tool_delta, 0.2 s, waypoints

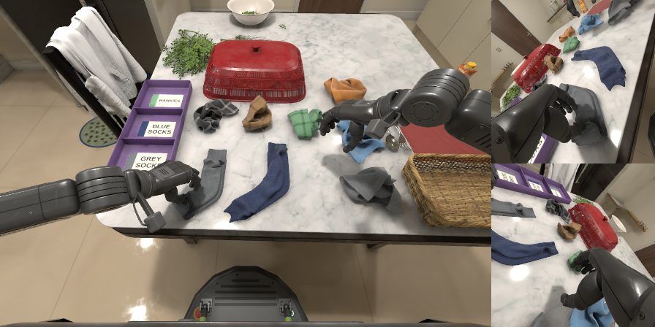R 231 429 356, 0 100 0, -57 0 82, 57, tips 15 11 124, 21 82 125, 4 83 125, -13 83 122, -27 85 109. L -152 517 248, 6 100 7, -64 9 -76, 29, tips 15 -25 124, 21 -69 125, 4 -69 125, -12 -69 121, -28 -71 110. Base. Head 0 52. Camera 561, 0 84 55, 100 0 0

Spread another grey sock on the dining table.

R500500500500500500499t500500500i500500500m500500500r500500500l500500500 L500499497500500500501t501501500i500500500m500500500r500500500l500500500 B500500500 E499499
